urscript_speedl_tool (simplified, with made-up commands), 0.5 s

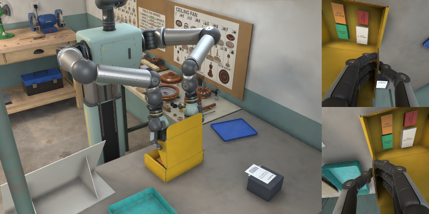R 0 855 1178, 14 97 -22, 86 -1 52, 0, tips 0 -9 144, 23 5 146, 0 6 147, -23 7 146. L 170 855 1309, 17 97 -20, 74 1 67, 0, tips 0 11 144, 23 -3 146, 0 -4 145, -23 -5 147. Base. Camera 1834, 0 48 87, 100 0 0

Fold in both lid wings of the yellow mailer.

right: speedl(in_tool([0.069, -0.010, 0.023, -0.07, -0.62, -0.06]), a=5)
right: rq_move(255)
right: set_thumb([0.000, 0.000, 0.000])
right: set_index([0.000, 0.000, 0.000])
right: set_middle([0.000, 0.000, 0.000])
right: set_ring([0.000, 0.000, 0.000])
left: speedl(in_tool([0.066, 0.010, 0.025, 0.07, -0.64, 0.07]), a=5)
left: rq_move(255)
left: set_thumb([0.000, 0.000, 0.000])
left: set_index([0.000, 0.000, 0.000])
left: set_middle([0.000, -0.002, 0.001])
left: set_ring([0.000, 0.000, 0.000])
set_base([0.000, 0.000, 0.000])
